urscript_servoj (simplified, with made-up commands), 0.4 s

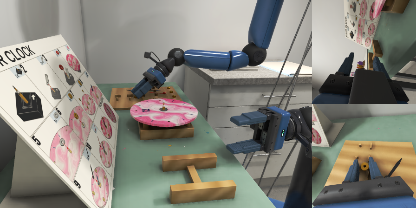R joints 2 0 94 26 -46 147, 602 -166 879, 75 28 -60, 36 -93 1, 31. L joints -12 -39 104 -128 -36 44, 368 263 921, 96 28 0, 0 0 -100, 60. Torso joints 728. Base. Camera 574 682 1157, -6 -93 -36, -100 6 1
right: servoj([0.0373, -0.0022, 1.6428, 0.4452, -0.8077, 2.5659])
right: rq_move(172)
left: servoj([-0.2040, -0.6783, 1.8222, -2.2358, -0.6363, 0.7732])
left: rq_move(93)
set_torso([0.728])
set_base([0.000, 0.000, 0.0000])

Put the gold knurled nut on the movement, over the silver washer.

right: servoj([0.0360, -0.0020, 1.6452, 0.4382, -0.8110, 2.5807])
right: rq_move(255)
set_base([0.000, 0.000, 0.0002])
